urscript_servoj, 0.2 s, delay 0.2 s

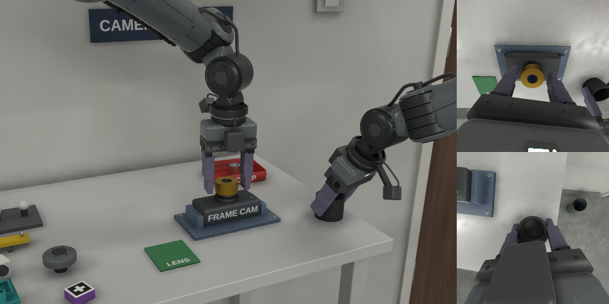R joints -29 8 -14 93 0 -33 0, 295 -172 828, 48 14 -87, 28 -96 0, 55. L joints 45 10 -92 68 -62 -36 -49, 364 17 875, 0 0 -100, -17 -99 0, 62. Torso joints 669. Base. Camera -474 452 1270, 84 -44 -33, -46 -89 2
servoj([-0.5126, 0.1334, -0.2358, 1.6184, -0.0075, -0.5684, -0.0079]) # right
rq_move(107) # right
servoj([0.7935, 0.1686, -1.5997, 1.1952, -1.0775, -0.6346, -0.8635]) # left
rq_move(88) # left
set_torso([0.669])
set_base([0.000, 0.000, 0.0000])

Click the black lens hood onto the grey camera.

servoj([-0.5168, 0.1343, -0.2357, 1.6286, -0.0073, -0.5744, -0.0077]) # right
rq_move(133) # right
servoj([0.8187, 0.2813, -1.5438, 1.4278, -1.2011, -0.7101, -0.6807]) # left
set_base([0.000, 0.000, 0.0001])
